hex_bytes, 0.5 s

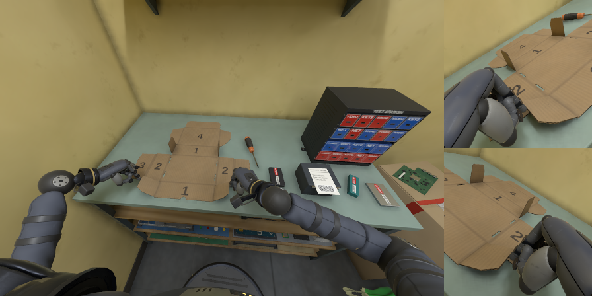R 39 518 302, -33 92 19, -22 -27 94, 0, tips 21 44 81, 17 46 124, 6 44 74, -10 40 66, -22 39 59. L -343 517 334, 37 92 14, -37 28 -89, 0, tips 21 -44 81, 18 -46 124, 6 -43 74, -10 -40 66, -22 -39 59. Base. Head 7 46. Camera 571, 0 72 70, 100 0 0

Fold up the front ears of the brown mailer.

6F176C8D188B69E7C1FFF8008008007FC8218098008008008008008008008008006F088E8CC76D6A184EFFF8008008007FC7E5808800800800800800800800800800800800800800800
